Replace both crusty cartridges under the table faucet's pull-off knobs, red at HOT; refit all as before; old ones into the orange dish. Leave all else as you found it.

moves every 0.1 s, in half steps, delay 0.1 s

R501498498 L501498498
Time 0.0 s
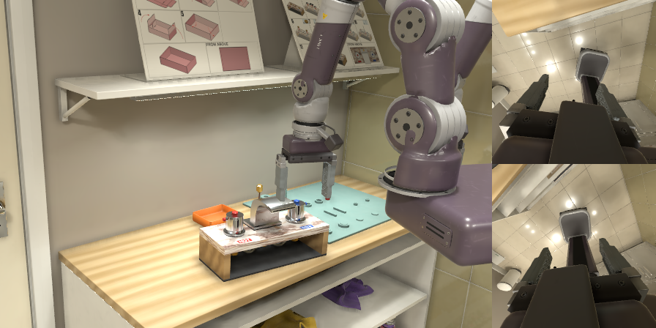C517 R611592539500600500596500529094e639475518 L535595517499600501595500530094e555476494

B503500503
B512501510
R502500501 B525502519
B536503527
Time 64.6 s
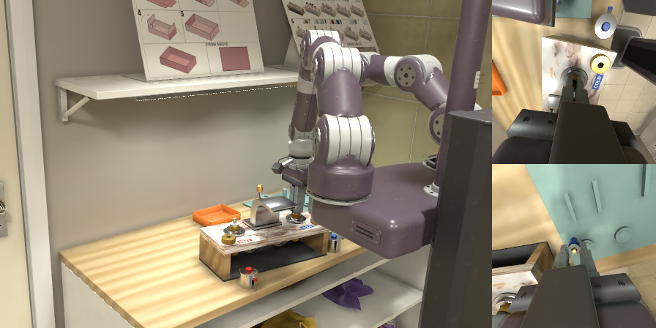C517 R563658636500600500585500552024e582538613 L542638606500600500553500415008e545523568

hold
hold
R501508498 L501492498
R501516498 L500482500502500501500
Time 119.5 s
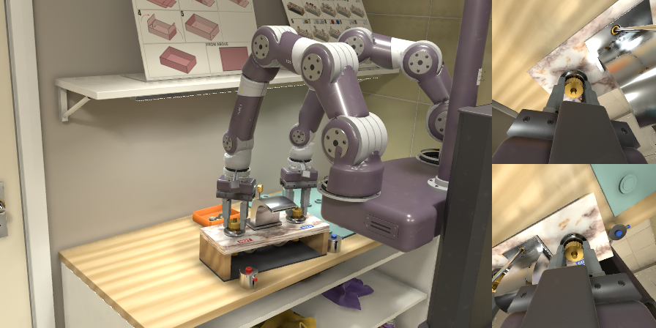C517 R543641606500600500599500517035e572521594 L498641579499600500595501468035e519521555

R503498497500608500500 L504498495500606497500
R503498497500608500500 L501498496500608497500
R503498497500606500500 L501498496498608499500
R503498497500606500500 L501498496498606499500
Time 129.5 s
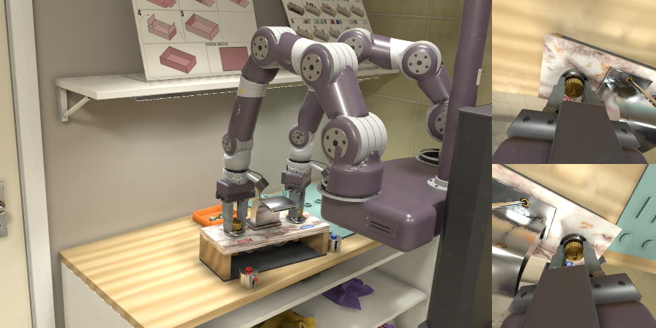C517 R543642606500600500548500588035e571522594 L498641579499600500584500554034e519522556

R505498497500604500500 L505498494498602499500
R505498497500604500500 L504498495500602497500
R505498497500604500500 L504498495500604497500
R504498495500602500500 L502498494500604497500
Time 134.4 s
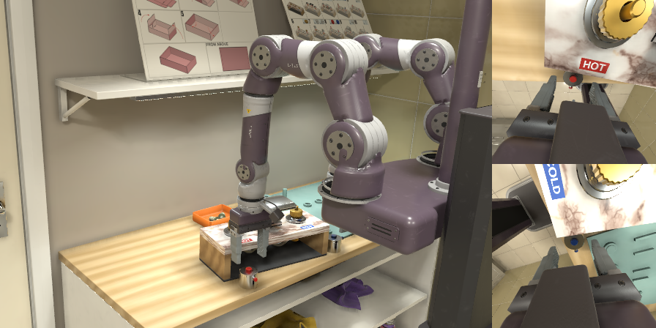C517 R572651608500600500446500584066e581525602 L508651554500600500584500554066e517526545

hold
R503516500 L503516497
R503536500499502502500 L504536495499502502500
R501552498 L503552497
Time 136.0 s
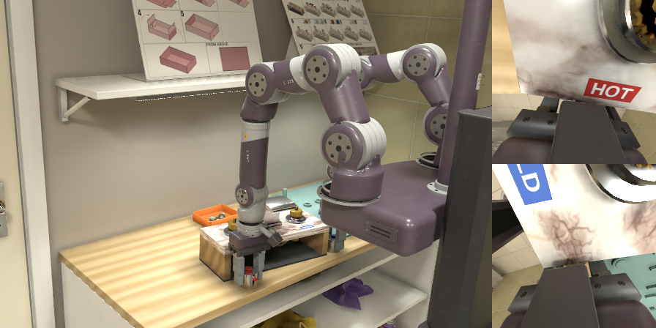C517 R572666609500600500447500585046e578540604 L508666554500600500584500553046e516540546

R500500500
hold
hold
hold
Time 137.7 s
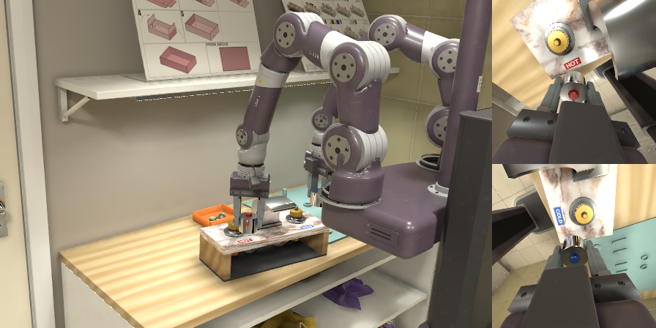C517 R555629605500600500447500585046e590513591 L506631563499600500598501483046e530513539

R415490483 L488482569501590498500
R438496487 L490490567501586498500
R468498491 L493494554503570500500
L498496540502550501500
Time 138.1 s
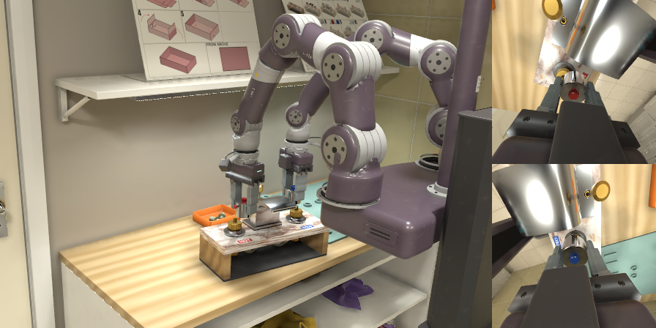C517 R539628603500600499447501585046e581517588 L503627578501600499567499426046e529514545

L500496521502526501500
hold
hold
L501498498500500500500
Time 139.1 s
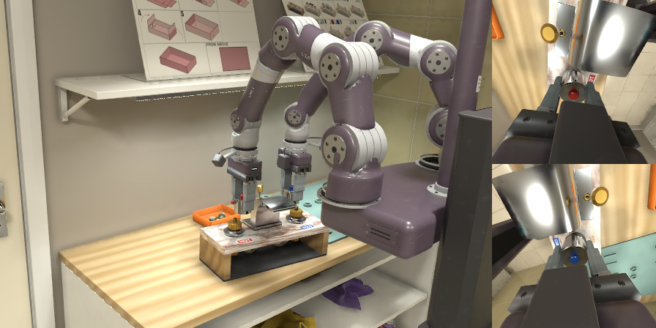C517 R538628602500600499447500585046e580517588 L503627582500600500553500415046e529515548

R516506509 L488508490e482500506
R522516514503500500500 L482518487e479512503
R525528514e500506506 L480528486e482522500
R516534509 L488534490502500501500
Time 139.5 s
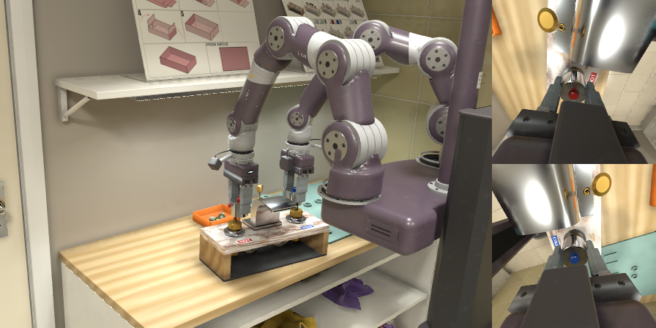C517 R541630604500600500447500585046e580517590 L500630580500600500553500415046e526516549

R507540501 L497538495
R503536500 L501534498
R503528500 L503528500
R503524500 L504524498
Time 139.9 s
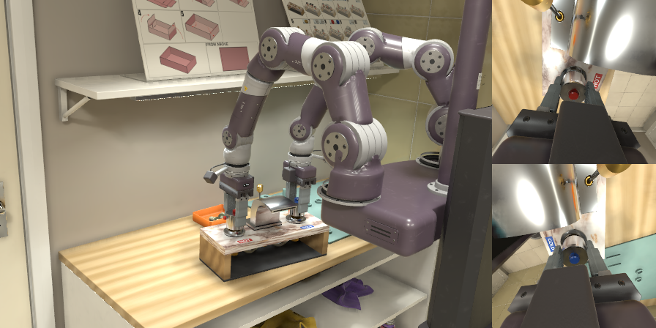C517 R543638605500600500447500585046e577522592 L498638579500600500553500415046e522522551

R504528498 L504530498
R503530500 L504532498
hold
hold
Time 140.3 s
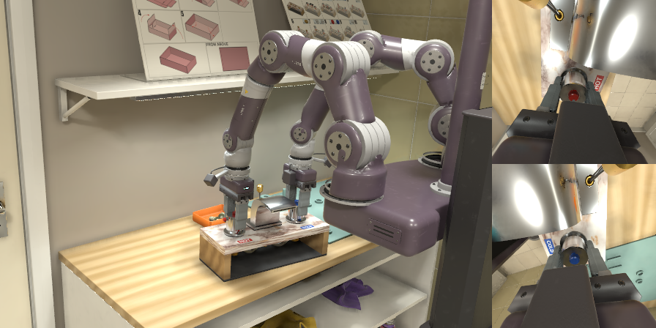C517 R543640605499600500447499585047e576524592 L498639579499600501553501415047e522524552

hold
hold
R503508500 L504508498
R503496500 L504496498
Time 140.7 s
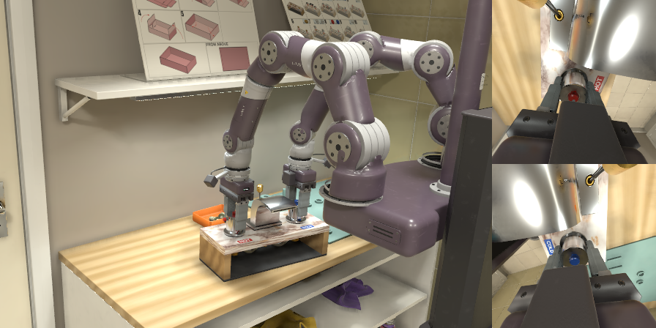C517 R543640605499600500447499585046e576524592 L498640579499600501553501415046e522524552

R503494500 L504494498
hold
hold
hold
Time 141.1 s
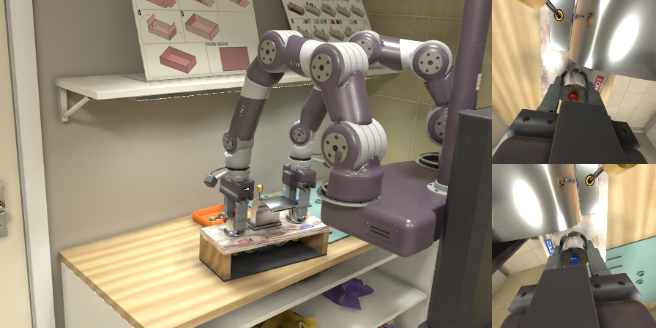C517 R543640605499600500447499585046e577523592 L498640579499600501553501415046e522523551

hold
hold
R504498498500500500500 L504496498500500500500
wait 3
R504498498500500500524 L504498498500500500524
hold
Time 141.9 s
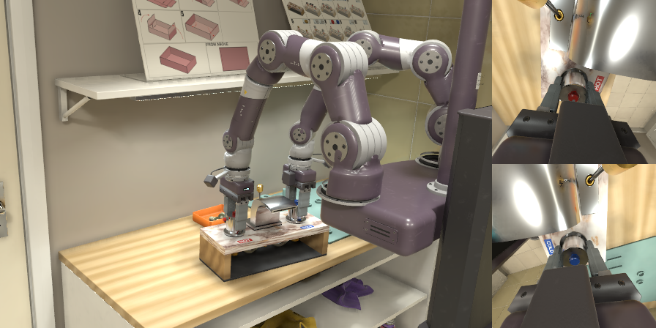C517 R543640605499600500447499585046e576523592 L498640579499600501553501415046e522523551

hold
hold
R500496500 L500496500
R502486501 L500486500
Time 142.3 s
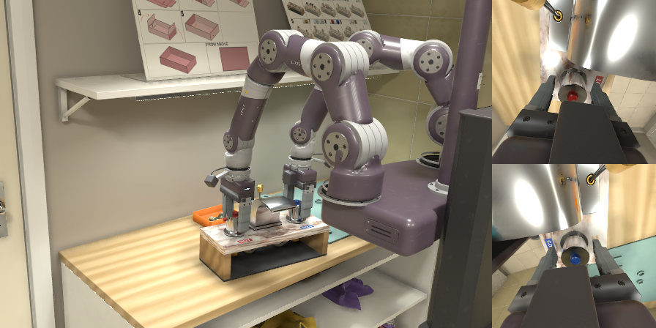C517 R543640605499600500447499585070e576523592 L499640579499600501553501415070e522523551

R503472500 L501470498498500499500
R503456500 L504456498
R509442492500510497500 L508444491500490500500
R521432476498534499500 L515432473500466500500
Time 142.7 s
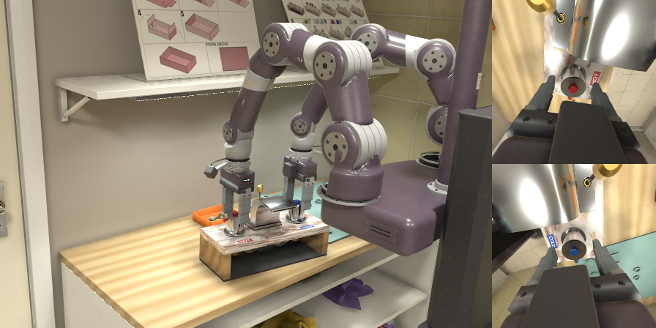C517 R543632605500600500448499585070e579519591 L499632579500600500554500416070e524519549

R534430458500552500524 L525430453500448500524
R546438442500558500500 L534438432500442500500
R554446433498558499500 L539446420498442499500
R557450430498558499500 L542450417498442499500
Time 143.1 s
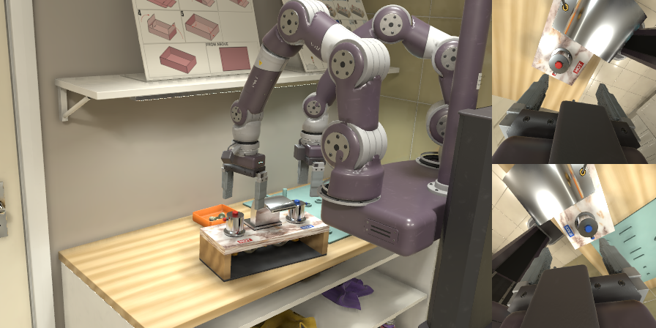C517 R551618595499600501483499599094e590507584 L504618567499600501581501442094e532507538

R552454436498554499500 L539456426497448500500
R541464448498542499500 L531464442496458499500
R529476467498528499500 L521476460497472497500
R513490485 L508490481498486499500
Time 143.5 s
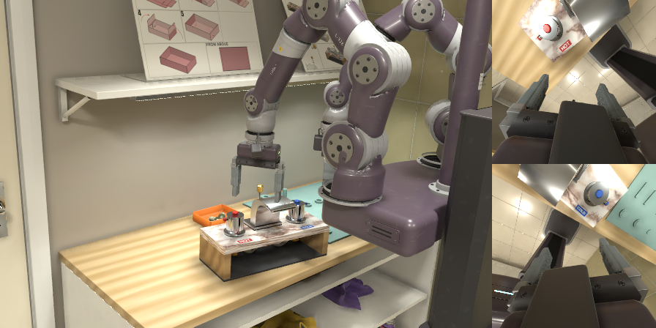C517 R561610583499600501519499598094e603499577 L511609552499600501597501474094e542498525

R504498495498504499500
R500500500 L500500500
hold
L503498500
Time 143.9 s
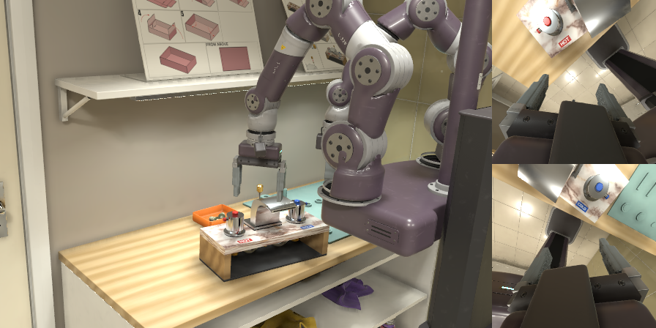C517 R561609582500600500523500597094e605498576 L512609551500600500597500477094e544497523

hold
hold
hold
hold
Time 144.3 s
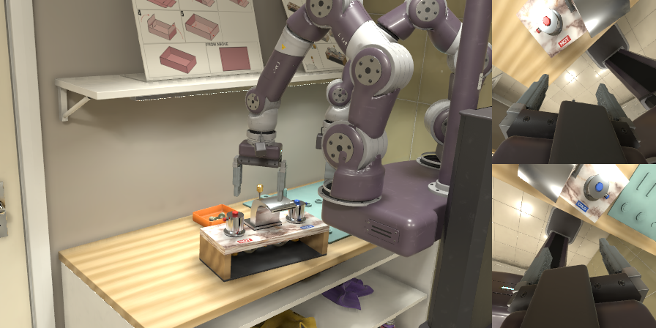C517 R561609582500600500523500597094e605498576 L512609551500600500597500477094e544497523

hold
hold
hold
hold
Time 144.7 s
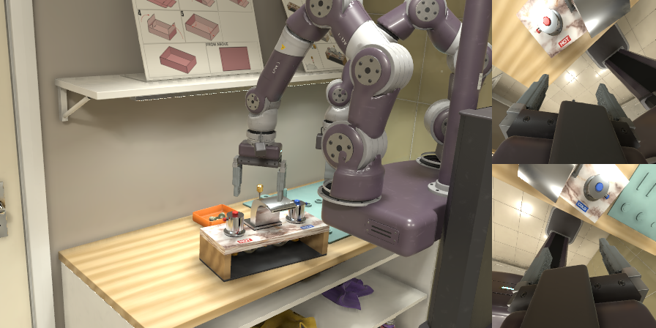C517 R561609582500600500523500597094e605498576 L512609551500600500597500477094e544497523

hold
hold
hold
hold
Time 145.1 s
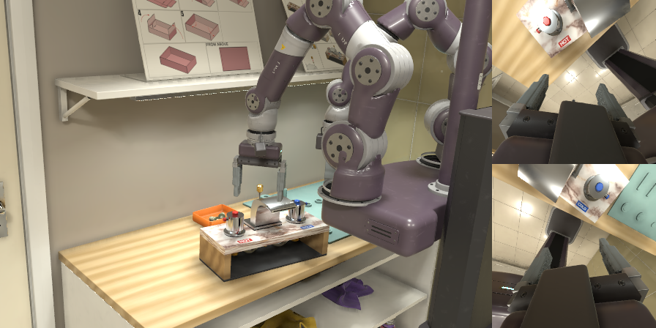C517 R561609582500600500523500597094e605498576 L512609551500600500597500477094e544497523

done
